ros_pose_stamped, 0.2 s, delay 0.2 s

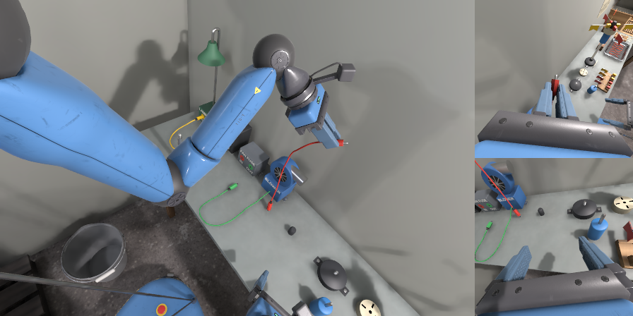R 388 -49 930, 70 33 -63, 38 -92 -6, 94. L 571 143 1212, 55 -53 -65, -76 -63 -14, 14. Camera 173 -36 1554, 40 49 -77, 86 -49 14
right_pose: {position: {x: 0.3882, y: -0.0494, z: 0.9301}, orientation: {x: -0.889, y: -0.163, z: -0.414, w: 0.109}}
right_gripper: {position: 0.0940}
left_pose: {position: {x: 0.5712, y: 0.1432, z: 1.2121}, orientation: {x: 0.808, y: -0.411, z: 0.403, w: 0.121}}
left_gripper: {position: 0.0135}

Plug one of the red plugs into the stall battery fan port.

right_pose: {position: {x: 0.3879, y: -0.0493, z: 0.9303}, orientation: {x: -0.889, y: -0.163, z: -0.414, w: 0.109}}
left_pose: {position: {x: 0.5484, y: 0.1907, z: 1.1465}, orientation: {x: 0.871, y: -0.309, z: 0.364, w: 0.116}}
left_gripper: {position: 0.0004}
